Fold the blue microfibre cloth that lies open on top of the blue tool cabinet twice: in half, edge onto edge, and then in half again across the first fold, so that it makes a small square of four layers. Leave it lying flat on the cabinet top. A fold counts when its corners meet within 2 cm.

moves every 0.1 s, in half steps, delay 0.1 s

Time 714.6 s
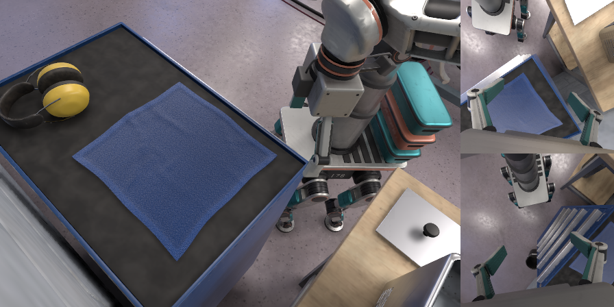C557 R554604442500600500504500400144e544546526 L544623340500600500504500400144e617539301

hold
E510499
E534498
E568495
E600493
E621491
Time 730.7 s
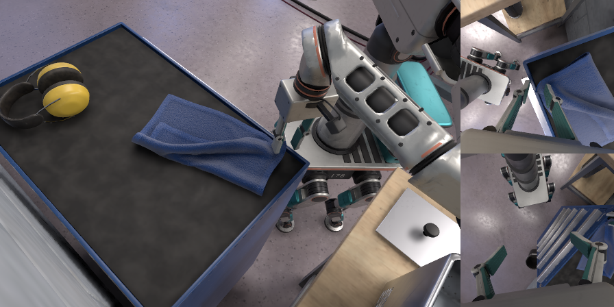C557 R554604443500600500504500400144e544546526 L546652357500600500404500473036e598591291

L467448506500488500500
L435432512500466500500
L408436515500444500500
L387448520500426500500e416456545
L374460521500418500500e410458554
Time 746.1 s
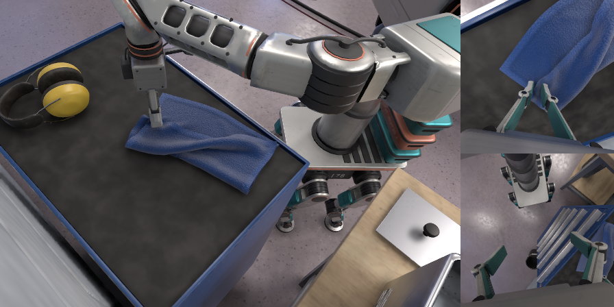C557 R554604443500600500504500400144e544546526 L471654373502600492522492403020e545585342

hold
L500500500
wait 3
L499504504
L499504509498500499509
L496504512
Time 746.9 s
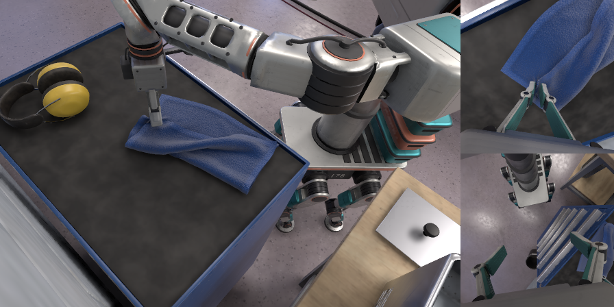C557 R554604442500600500504500400144e544546526 L471654373502600492521492403013e545585342

L497504515500500500519
L496504516
L496506519502500501516
hold
L497506510
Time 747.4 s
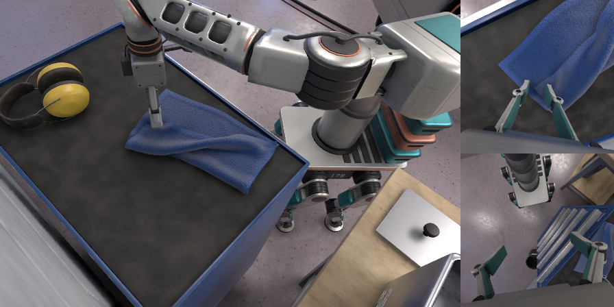C557 R554604442500600500504500400144e544546526 L470654376502600492522492403038e544585345

L498504506
L499504504503502500500
L499502502506502502500
L500500500510500503500
L501498498510500503500
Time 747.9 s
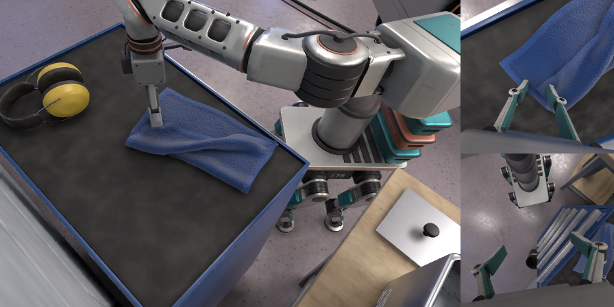C557 R554604443500600500504500400144e544546526 L470654377502600493521493403049e544586345

L501500498
hold
hold
L501500496504500501500
L503500490504500501490
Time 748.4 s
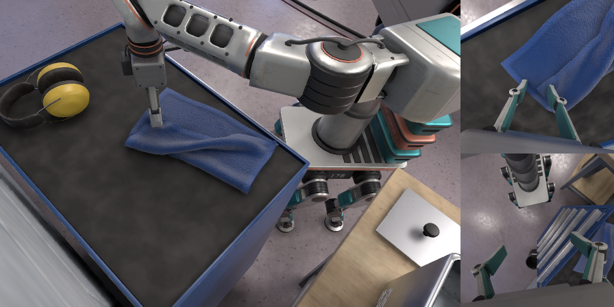C557 R554604443500600500504500400144e544546526 L470654377501600497521497402049e545586343

L503500485504500501500
L503500485504500501482
L503500485
L502500487502500501491
L502502487
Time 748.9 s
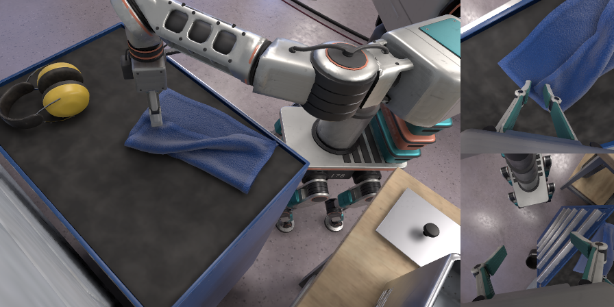C557 R554604443500600500504500400144e544546526 L470653375500600500521500402031e547586340

L501502488500500500500
hold
L501500496
hold
L501500498500500500491
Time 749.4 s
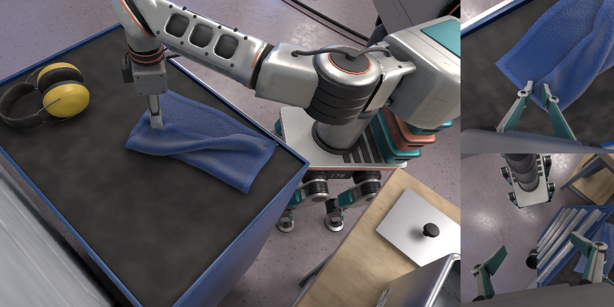C557 R554604443500600500504500400144e544546526 L471653373500600500521500402022e547586338

hold
hold
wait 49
L500502500500500500493
L500502500500500500493
L500502500500500500493
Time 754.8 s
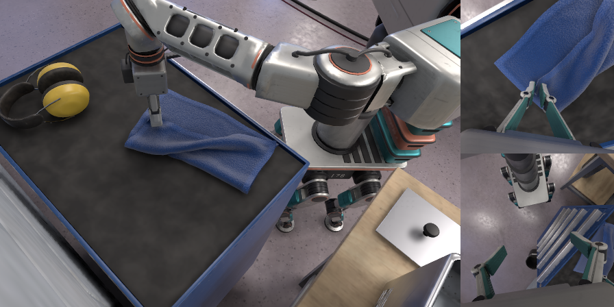C557 R554604443500600500504500400144e544546526 L471653373500600500521500402013e547586338

hold
hold
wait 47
L505480513
L509458529500498500500
L517430549
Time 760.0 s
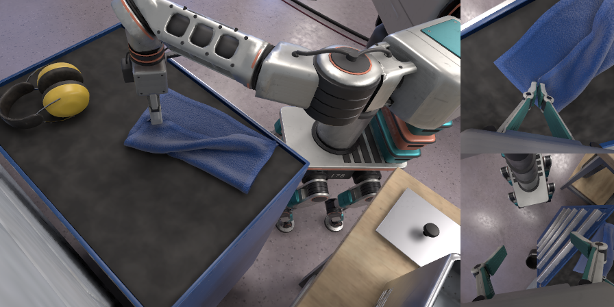C557 R554604442500600500504500400144e544546526 L471652374500600500521500402004e547586338

L522420562500496500500e497442518
L526442577498496499500e493454527
L527474586498494499500e489472532
L528508581e489492529
L523524568
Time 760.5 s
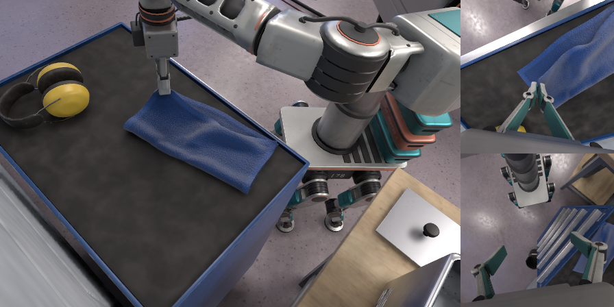C557 R554604443500600500504500400144e544545526 L475641387500600499524499403004e547578341

L516522543
hold
hold
hold
hold
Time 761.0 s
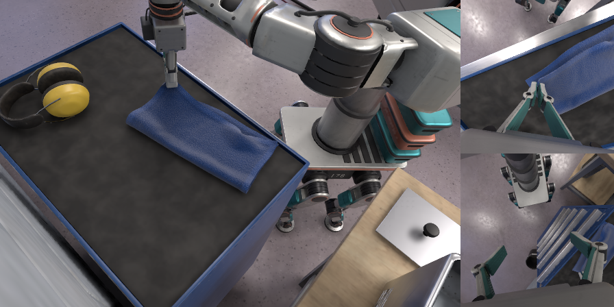C557 R554604443500600500504500400144e544546526 L478645395500600499525499403004e545578344

hold
L500500500
L499510509
L496524526
L494538535
L495544528
L497536518500500500531
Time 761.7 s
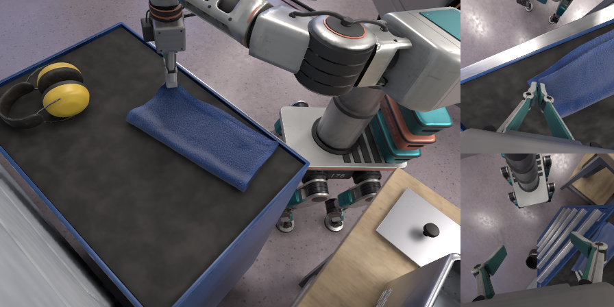C557 R554604443500600500504500400144e544546526 L477648398500600499525499403004e544580347

L498522506
hold
hold
hold
hold
hold
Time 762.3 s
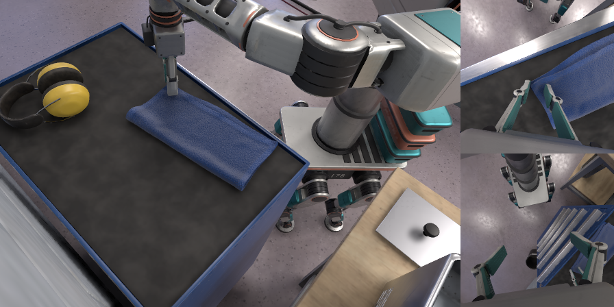C557 R554604443500600500504500400144e544546526 L477652400500600499525499403036e543583348

hold
L497476493500488500504
L490454486500476500500
L481440472500452500500
L475446460500434500500
L467462449500422500500
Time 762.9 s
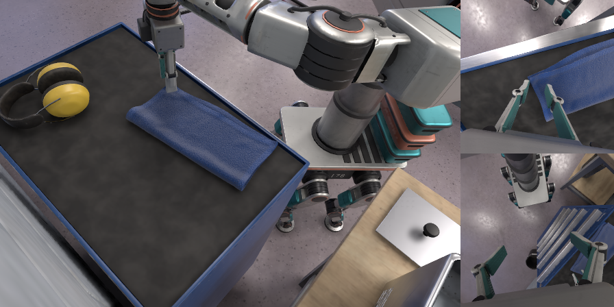C557 R554604443500600500504500400144e544546526 L476647398500600499535499406040e544579348

L465478443500418500500
L463498442500420500500
L467514447500426500500
L477516464500448500500
hold
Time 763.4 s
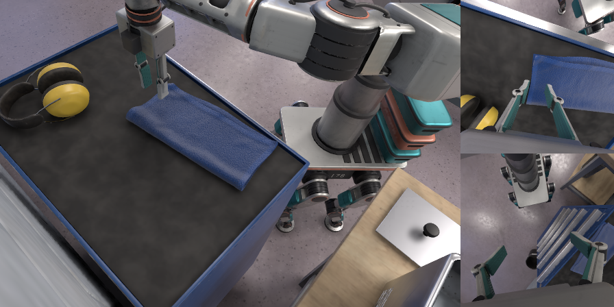C557 R554604443500600500504500400144e544546526 L469643386501600500582499442040e544576349

hold
hold
hold
hold
L499526512495502494500
L496552522490506486500
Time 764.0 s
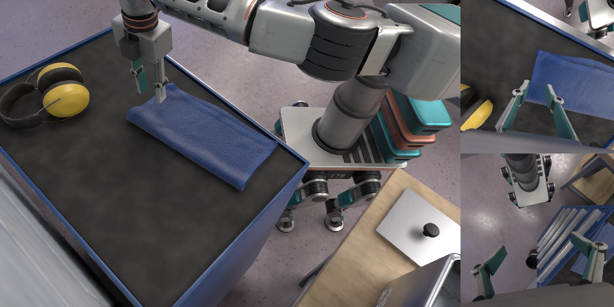C557 R554604442500600500504500400144e544546526 L468644385501600500586499449040e544576350

L499566526490506483500
L497562518
L500540507496502495500
hold
hold
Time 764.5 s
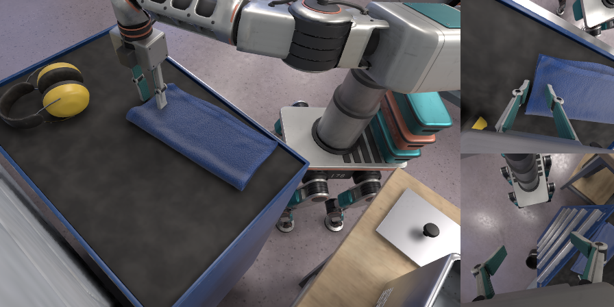C557 R554604443500600500504500400144e544546526 L467654388509599495584490447040e540583361

L500506500
hold
L500504500500500500500
hold
hold
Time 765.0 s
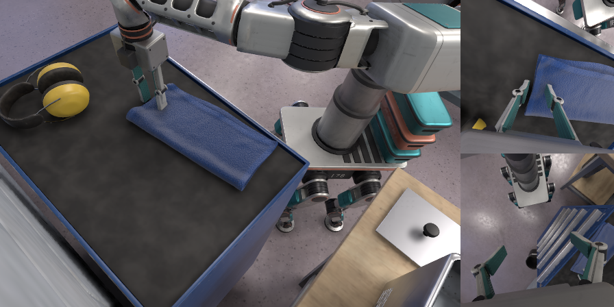C557 R554604443500600500504500400144e544546526 L467655388509599495584490446040e540584362

hold
L500504500500500500460
hold
hold
hold
hold
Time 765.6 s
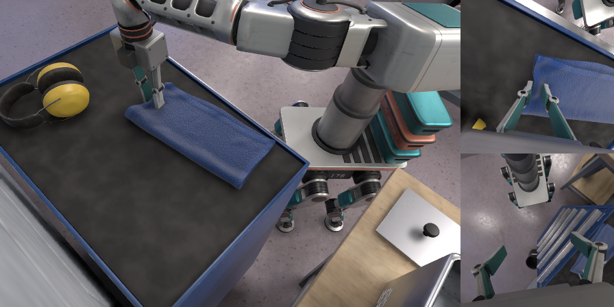C557 R554604443500600500504500400144e544546526 L467655388509599494584489447023e540584363

hold
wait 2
L503502500
L513484492502500501500
L527462483
L544436470503500502500
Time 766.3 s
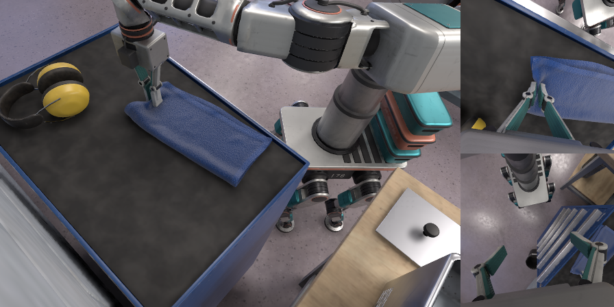C557 R554604443500600500504500400144e544546526 L468654388509599494584490446006e540583361

L558414463e536430405
L566402459503500502500
L570398457
L571398455502500501500
L574400452
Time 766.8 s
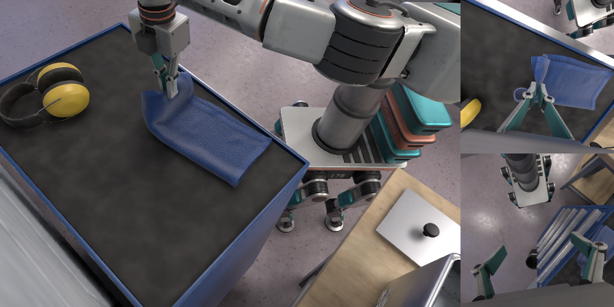C557 R554604443500600500504500400144e544546526 L480636380506600496584493446006e548570342

L578404450502500501500
L582412448
L588440445503500502500
L590470444
L582504448504500501500
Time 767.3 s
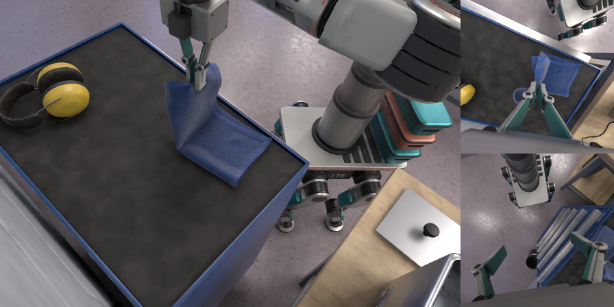C557 R554604443500600500504500400144e544546526 L496620370503600497584496446006e561559325

L565522458503500500500
L541524473
hold
hold
hold
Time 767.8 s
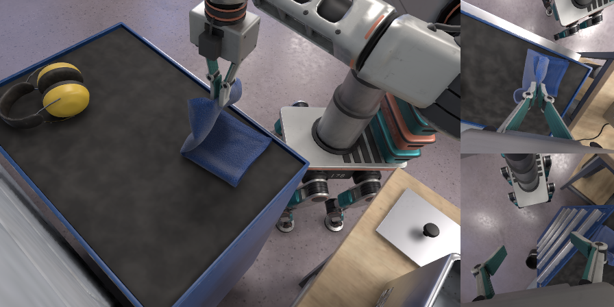C557 R554604442500600500504500400144e544546526 L506623363503600499584497446006e571560313

hold
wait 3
L517522490500502503500
L532548479
L552578466502504504500
L562596458503504502500
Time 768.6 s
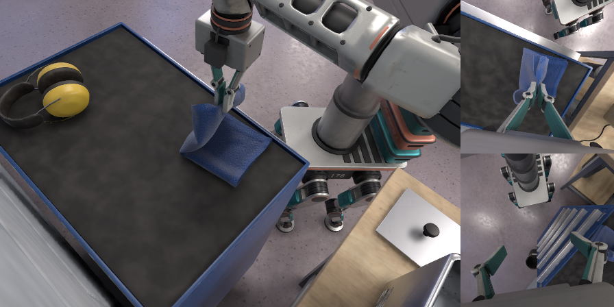C557 R554604443500600500504500400144e544545526 L508625362502600498584497445006e573562311

L568604457503504502500
L564602459503504502500
L553586467502504501500
L540566475
L525540486
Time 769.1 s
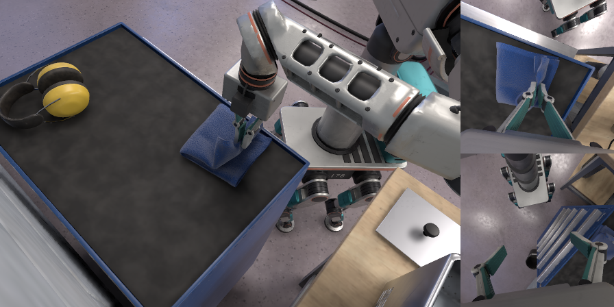C557 R554604443500600500504500400144e544546526 L520645354500600500582500443006e584574299

hold
hold
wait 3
L499500502
L495500504500502500530
hold
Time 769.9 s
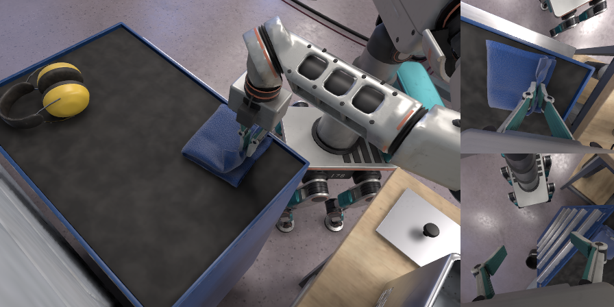C557 R554604442500600500504500400144e544545526 L523650352500600500582500443006e586577297

hold
L499500502500500500500
L500500500
hold
hold
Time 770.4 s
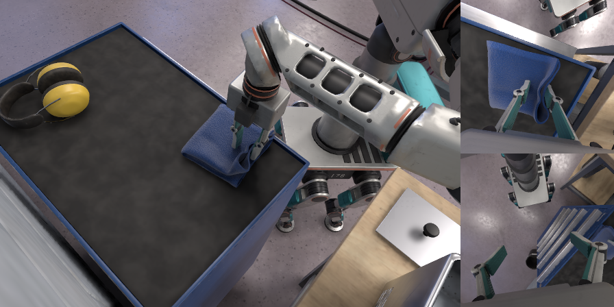C557 R554604442500600500504500400144e544545526 L523650353500600500582500442036e586577298

hold
L500476497
L493452493
L473432486
L451430479500500500540
L426448476500500500540
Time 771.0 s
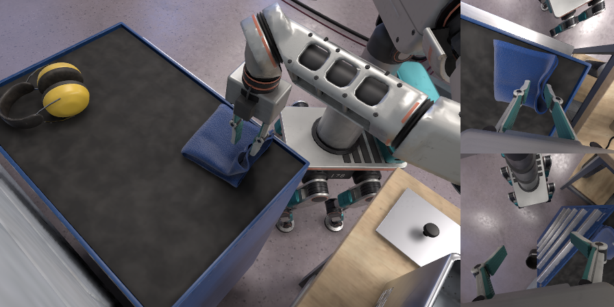C557 R554604443500600500504500400144e544545526 L521643351500600500582500442036e586574298

L413472477500500500540
L420498482500500500540
L435514488500500500520
L459516492
L479512495499500502500
